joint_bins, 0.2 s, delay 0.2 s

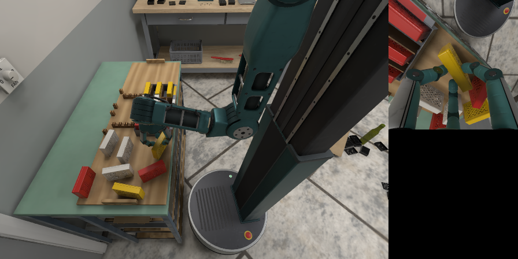R joints 7 -5 114 -40 -98 -108, 344 -104 941, 0 0 -100, -2 100 0, 27, tips 0 -19 152, 22 13 153, -18 10 152. Torso joints 832. Base. Camera 259 310 1505, -9 -61 -78, -99 15 -1

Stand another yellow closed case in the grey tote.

153 143 137 131 122 95 21 128 128 128 128 128 128 128 128 128 128 128 128 128
